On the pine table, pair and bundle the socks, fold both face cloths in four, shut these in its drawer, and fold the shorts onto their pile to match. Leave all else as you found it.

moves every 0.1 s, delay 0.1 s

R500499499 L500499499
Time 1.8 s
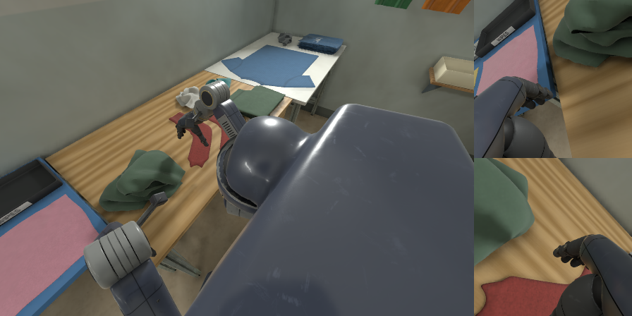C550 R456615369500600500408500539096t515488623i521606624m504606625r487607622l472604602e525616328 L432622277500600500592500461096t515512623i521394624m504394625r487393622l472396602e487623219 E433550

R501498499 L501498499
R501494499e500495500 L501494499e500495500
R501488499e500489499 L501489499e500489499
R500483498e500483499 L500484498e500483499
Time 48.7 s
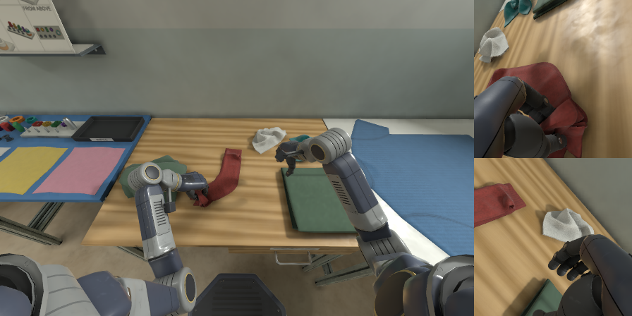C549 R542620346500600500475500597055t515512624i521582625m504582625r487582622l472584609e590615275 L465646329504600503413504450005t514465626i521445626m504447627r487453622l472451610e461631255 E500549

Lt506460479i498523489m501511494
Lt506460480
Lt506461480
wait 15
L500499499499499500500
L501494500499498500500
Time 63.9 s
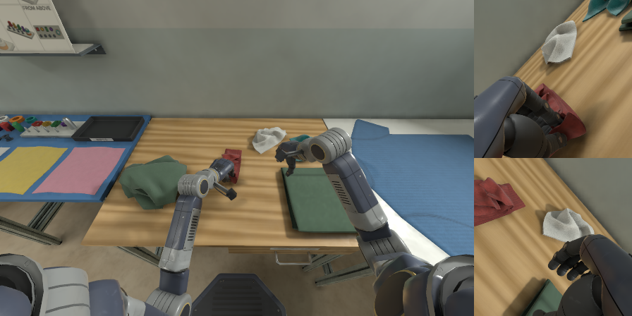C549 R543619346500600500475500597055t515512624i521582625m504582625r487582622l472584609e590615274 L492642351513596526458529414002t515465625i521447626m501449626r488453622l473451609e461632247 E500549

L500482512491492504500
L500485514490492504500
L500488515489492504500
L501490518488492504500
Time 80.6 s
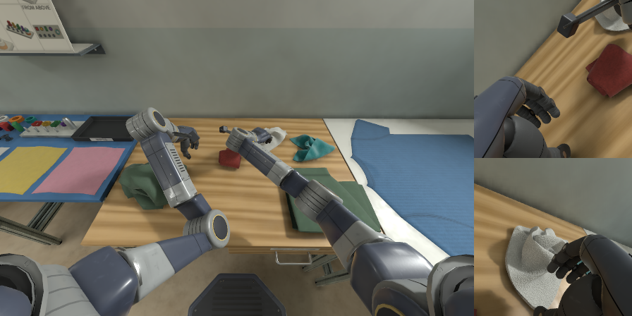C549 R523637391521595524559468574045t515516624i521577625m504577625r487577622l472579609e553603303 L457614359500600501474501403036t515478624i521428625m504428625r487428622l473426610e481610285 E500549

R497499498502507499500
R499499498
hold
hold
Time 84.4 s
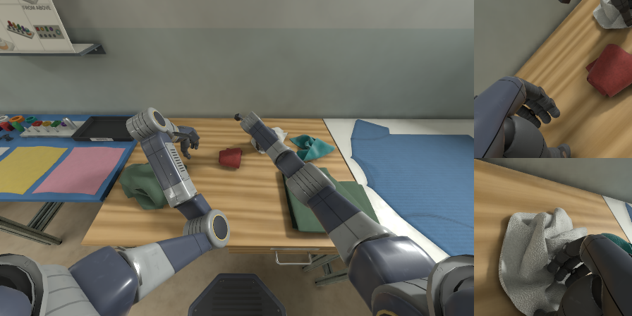C549 R532646401503600503571496571046t514513624i521576625m504572626r487570622l472573609e547593309 L457614359500600501474501403036t515478624i521428625m504428625r487428622l473426610e481610285 E500549

Rt501506500i500496500m500494499r500495500l500495500
Rt501506500i500496500m500494499r500495500l500495500
Rt501506500i500496500m500495500r500495500l500495500
Rt500506500i500496500m500496500r500495500l500494500
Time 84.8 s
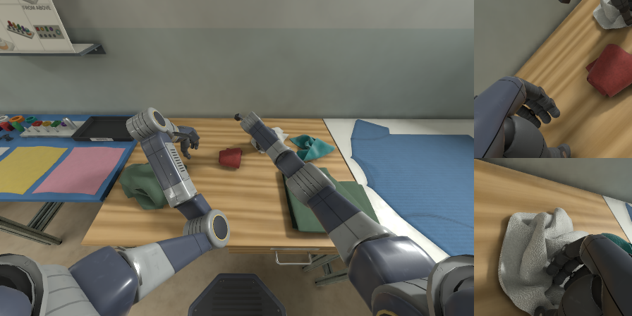C549 R532646401503600503571496571037t515517624i521572625m504566625r487563622l472567610e547593309 L457614359500600501474501403036t515478624i521428625m504428625r487428622l473426610e481610285 E500549

Rt500506500i500496500m500495500r500495500l501494500
Rt500506500i500496500m500495500r500495500l501494500
Rt500507500i500496500m500495500r500494500l500494500
Rt501507500i500496500m500495500r500494500l500494500
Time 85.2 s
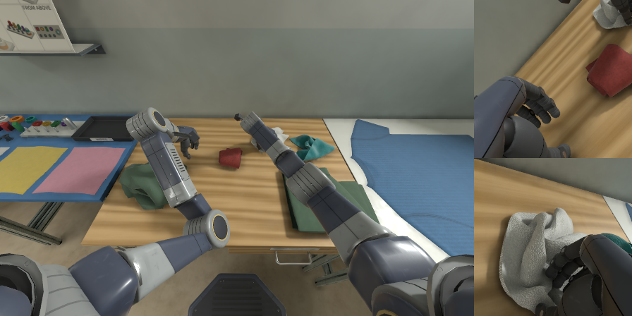C549 R532646401503600503571496571029t514521625i521568625m504561625r487557622l473560610e547593309 L457614359500600501474501403036t515478624i521428625m504428625r487428622l473426610e481610285 E500549

Rt501507500i500496500m500494500r500494500l500494500
Rt501507500i500496500m500494500r500494500l500494500
Rt500508499i500496500m500494499r500494500l500494500
Rt500508499i500496500m500494499
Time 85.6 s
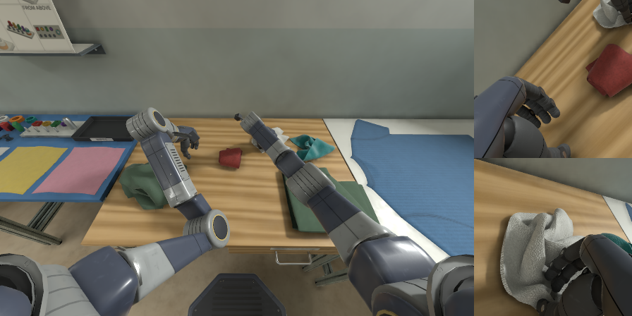C549 R532646401503600503571496571018t515526625i521564625m504555626r487550622l472552610e547593309 L457614359500600501474501403036t515478624i521428625m504428625r487428622l473426610e481610285 E500549

Rt500508499i500495500m500494499
Rt500502500i500495500m500494500
Ri500495500m501494499
Ri500494500m501499499
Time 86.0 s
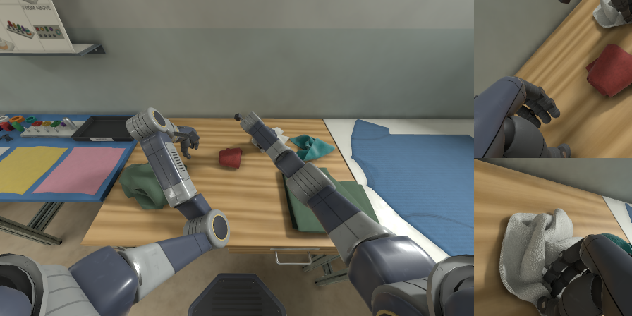C549 R532645401503600503571496571012t515528625i521559626m503552627r487547622l472549610e547593309 L457614359500600501474501403036t515478624i521428625m504428625r487428622l473426610e481610285 E500549

Ri500494500
Ri500493499
Ri500492498
Rt500511498i500494498m500497499
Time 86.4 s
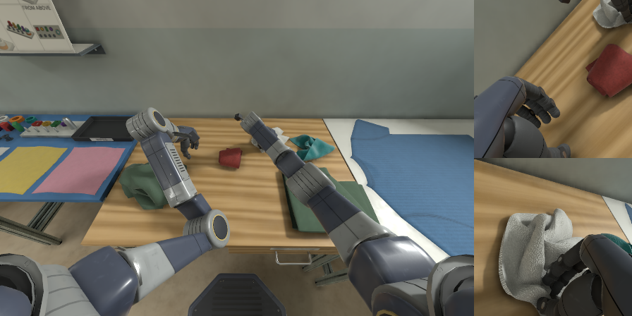C549 R532645401503600503571496570011t515527625i521554626m504552626r487547622l472549610e547593309 L457614359500600501474501403036t515478624i521428625m504428625r487428622l473426610e481610285 E500549

Rt501524493i499488495m500494497
Rt503536486i498482492m501490495
Rt504539482i498479490m501489494
hold
Rt503537483m500488494
hold
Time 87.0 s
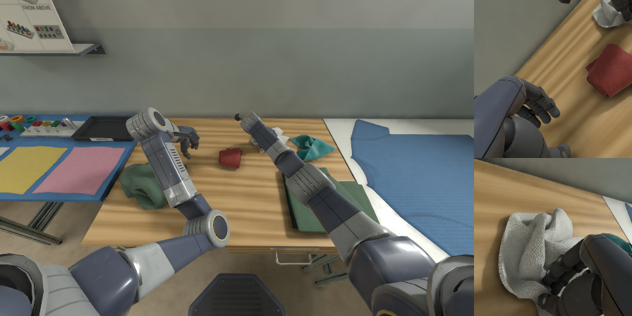C549 R532646401503600503571496570005t516532624i521553626m504551626r487547622l472549610e547593309 L457614359500600501474501403036t515478624i521428625m504428625r487428622l473426610e481610285 E500549

Rt504537483i499478490
Rm503488494
Rt504538482i499477490
hold
Rm504488494
hold
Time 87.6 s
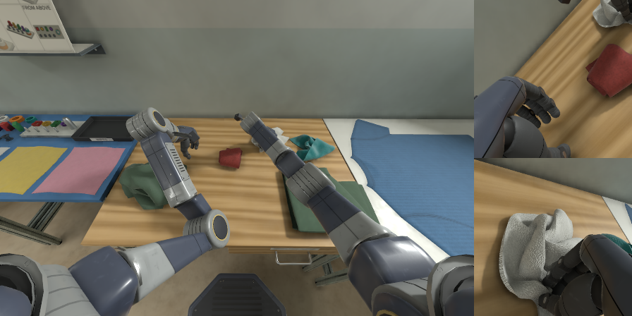C549 R532646401503600504571495571004t515532625i520553626m502550626r487547622l472549610e547593309 L457614359500600501474501403036t515478624i521428625m504428625r487428622l473426610e481610285 E500549

hold
Ri498477490
Rt504539482
Rm503488494
Rt504540482
hold
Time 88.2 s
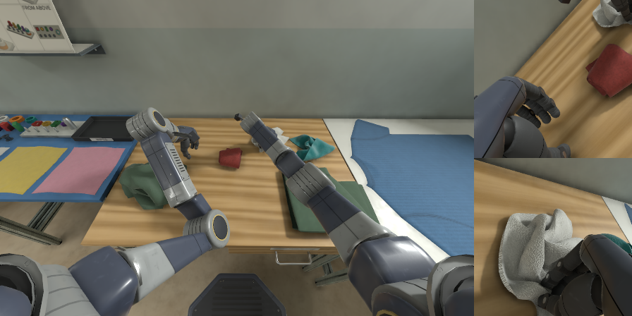C549 R532646401503600504571495570004t516531625i521551626m504549626r487546622l472549610e547593309 L457614359500600501474501403036t515478624i521428625m504428625r487428622l473426610e481610285 E500549

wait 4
Rt503540481
hold
hold
hold
R500502498
R500498497500499500500
R500490496501497499500
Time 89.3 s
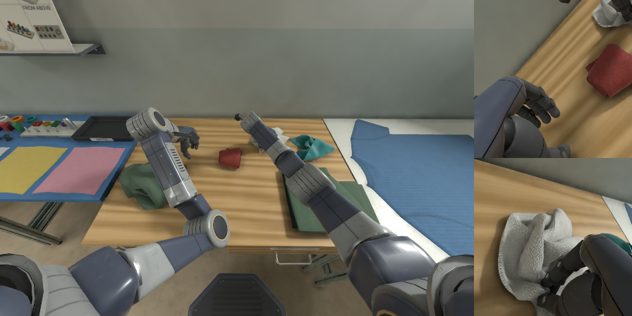C549 R532645401503600503571496570003t517532625i522551626m508550626r487546622l472549610e547593309 L457614359500600501474501403036t515478624i521428625m504428625r487428622l473426610e481610285 E500549

R499482496501496498500
R499476495501497498500
R499473494502497499500
R499471493502495499500e512500500
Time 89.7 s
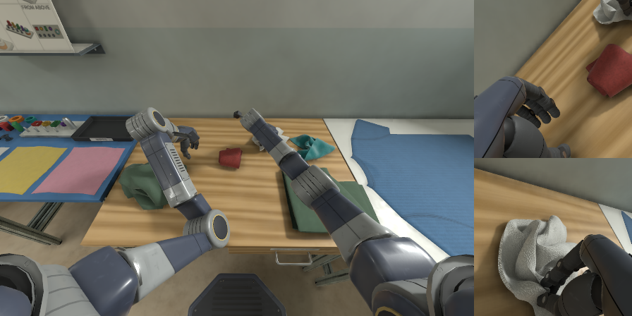C549 R532639399505600505568493573003t517532625i522551626m508549626r487546622l472549610e551595308 L457614359500600501474501403036t515478624i521428625m504428625r487428622l473426610e481610285 E500549

R499470492502494498500e513498501
R498465489504492497500
R497460486506489497500
R496456483506488497500
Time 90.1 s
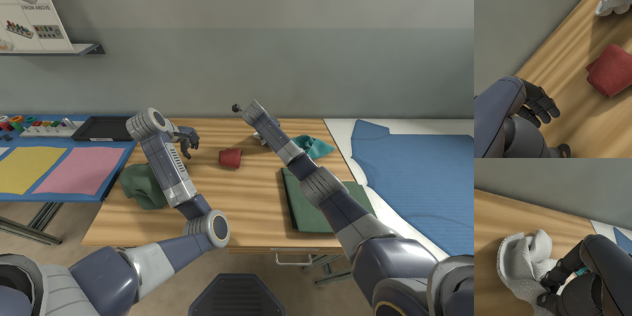C549 R531623395507599512558486580003t518532625i522551626m508549626r487546622l472549610e559597306 L457614359500600501474501403036t515478624i521428625m504428625r487428622l473426610e481610284 E500549

R496452480506488496500
R496452477506488496500
R496453474506488497500e516496500
R495457473506488497500
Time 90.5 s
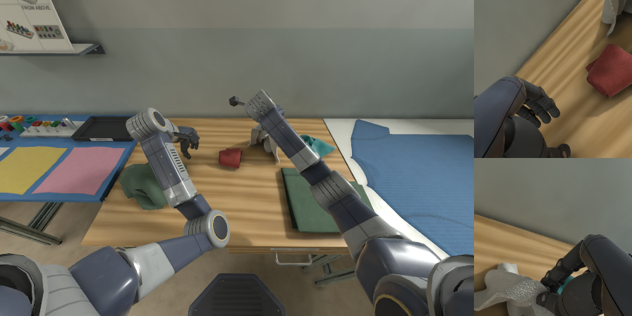C549 R530604388510597522544476587003t519533625i522552626m508550627r487546622l472549610e564597305 L457614359500600501474501403036t515478624i521428625m504428625r487428622l473426610e481610285 E500549

R495463472506488496500
R495470472506487497500
R495477471505487499500
R495481470505487500500
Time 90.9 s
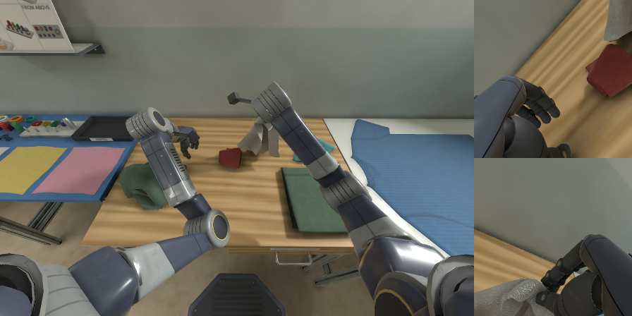C549 R527586375508594534523465591003t520533625i522553626m508550627r487546622l472549610e571597304 L457614359500600501474501403036t515478624i521428625m504428625r487428622l473426610e481610285 E500549

R495483468505486500500t500538482e513505492
R494485465504486500500e513505491
R494486463504486500500e510506491
R493488462504486500500e509507491
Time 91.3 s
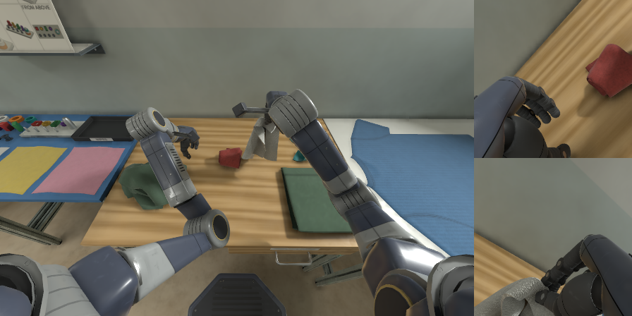C549 R525580362502591541506459591002t521534625i522553627m508550627r487546622l472549610e575600301 L457614359500600501474501403036t515478624i521428625m504428625r487428622l473426610e481610285 E500549

R493490461504486500500
R492492460504487500500
R493495461504488500500
R494497470503490500500m497488493
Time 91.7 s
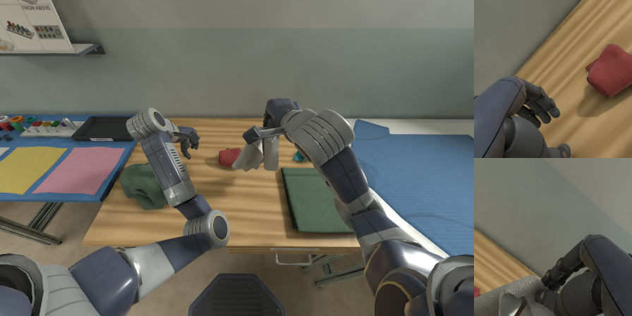C549 R521575343491587548485451586002t522535625i522554627m508549626r487546622l472549610e579604296 L457614359500600501474501403036t515478624i521428625m504428625r487428622l473426610e481610285 E500549

R496499480501493500500
R498500490
R499500497500499500500i497474488
R499499499t498537482
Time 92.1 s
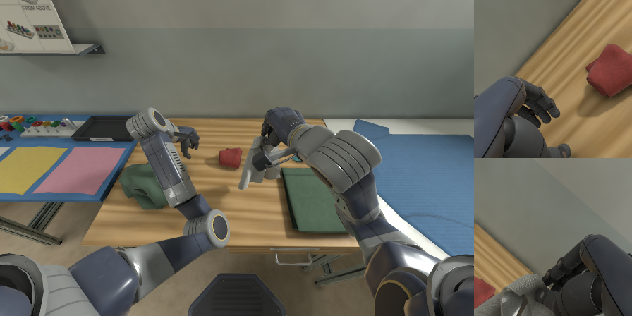C549 R520575336487586549478450584000t522535625i522555627m505545625r487546622l472549610e579606294 L457614359500600501474501403036t515478624i521428625m504428625r487428622l473426610e481610285 E500549

hold
hold
hold
hold
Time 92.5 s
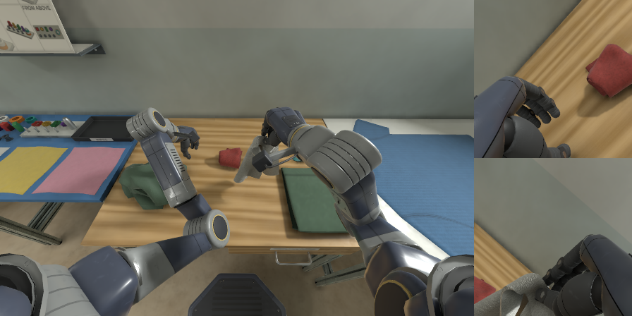C549 R520575336487586549478450583000t522536625i521555627m505546625r487546622l472549610e579606294 L457614359500600501474501403036t515478624i521428625m504428625r487428622l473426610e481610285 E500549

hold
hold
hold
hold
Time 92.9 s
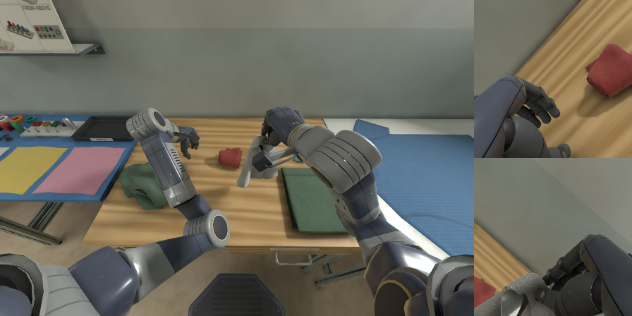C549 R520575336487586549478450584000t522536625i521555627m505546625r487546622l472549610e579606294 L457614359500600501474501403036t515478624i521428625m504428625r487428622l473426610e481610285 E500549

hold
hold
hold
hold
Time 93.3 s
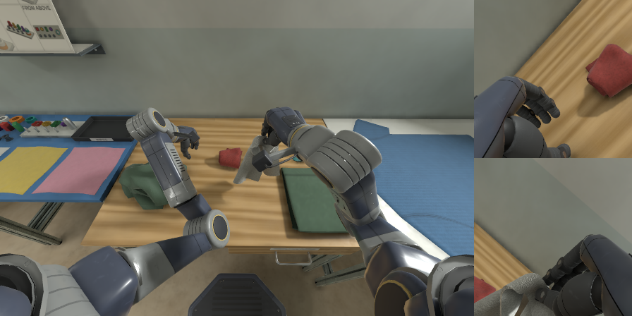C549 R520575336487586549478450584000t522536625i521555627m505546625r487546622l472549610e579606294 L457614359500600501474501403036t515478624i521428625m504428625r487428622l473426610e481610285 E500549

hold
hold
hold
hold
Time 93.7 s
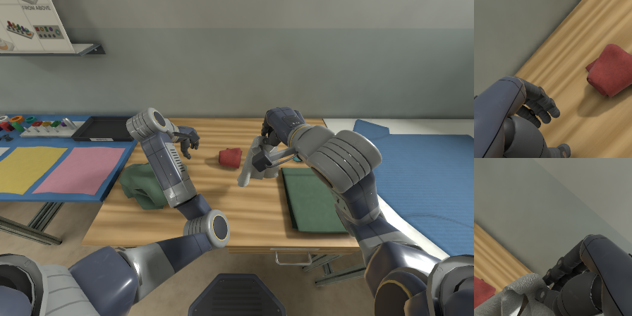C549 R520575336487586549478450584000t522536625i521555627m505546625r487546622l472549610e579606294 L457614359500600501474501403036t515478624i521428625m504428625r487428622l473426610e481610285 E500549

hold
L501500495501502498500t500505500i500495500m500495500r500494500l500495500
L502501491503503497500t500512500i500488500m500488500r500488500l500488500
L504501486506505496500r500488500
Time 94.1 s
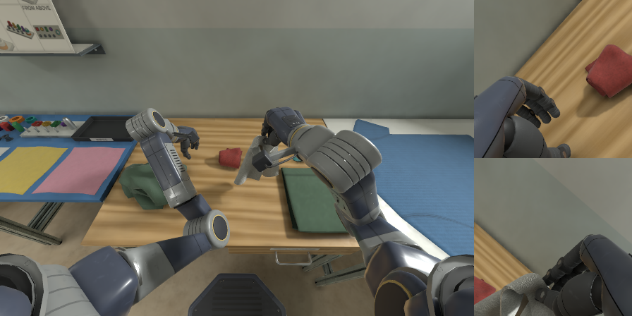C549 R520575336487586549478450584000t522536625i521555627m505546625r487546622l472549610e579606294 L457614358501600502473502404037t515479624i521427625m504427625r487427622l473425610e481611284 E500549

L506501482509507495500t500508500i500493500r500493500l500493499
L506503479509508494500
L506503478509509493500i500499500
L506503478510509493500e497514477
